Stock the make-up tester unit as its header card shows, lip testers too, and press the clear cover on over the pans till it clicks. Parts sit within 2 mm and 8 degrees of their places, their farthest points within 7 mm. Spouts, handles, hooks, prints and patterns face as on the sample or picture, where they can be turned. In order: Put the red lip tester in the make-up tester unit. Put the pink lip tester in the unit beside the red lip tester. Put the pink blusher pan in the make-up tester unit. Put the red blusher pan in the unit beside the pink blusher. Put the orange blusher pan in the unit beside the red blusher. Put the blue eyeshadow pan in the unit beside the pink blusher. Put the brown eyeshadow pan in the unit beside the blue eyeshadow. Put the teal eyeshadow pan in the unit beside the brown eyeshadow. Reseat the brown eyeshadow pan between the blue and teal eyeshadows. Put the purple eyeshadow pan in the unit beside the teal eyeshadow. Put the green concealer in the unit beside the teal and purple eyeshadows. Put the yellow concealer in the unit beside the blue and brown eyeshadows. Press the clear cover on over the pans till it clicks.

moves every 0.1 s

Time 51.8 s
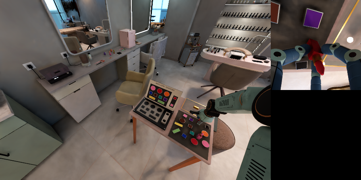C544 R625664336520596519571472565022t500481647i517510647m483510647e582539274

Rt500505498i493495497m507496497
Rt500509495i487492493m513493493
Rt500512494i483491491m516491491
R499498501
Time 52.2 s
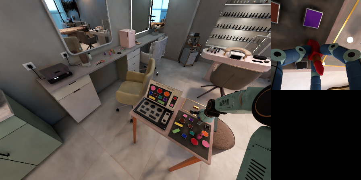C544 R625664336520596519571472565018t500483645i515508646m484508646e582539274

R493491502
R485484504499499500500t500510496
R473478506499496501500m515493493
R463476510499495501500m515494493
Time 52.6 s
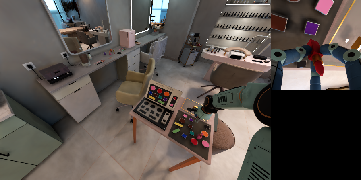C544 R616656338519596519569473567017t500483645i515508646m484508645e578535272

R457478511500495501500
R454481511500494501500
R453486512500494501500
R452491512500494501500
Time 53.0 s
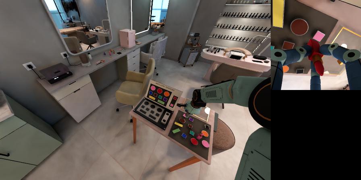C544 R596649343517596521563473573017t500483645i515508646m484508646e568530269

R450497513500494502500
R451503513499494502500
R453509512497494502500
R456512511496495502500
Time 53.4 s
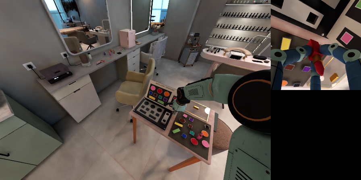C544 R574651348513597519557477579017t500484645i515508646m484508646e560531272

R468514509498497502500
R480515505i484494491
R491509502500499501500
R498502501
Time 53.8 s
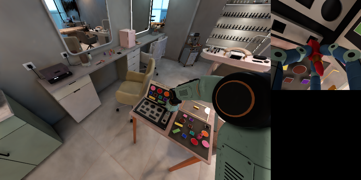C544 R567655350511598518555479581017t500484645i514508646m484508646e557534277

R500500500m516494492
hold
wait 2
R500501500500500499500
R499503501501500498500
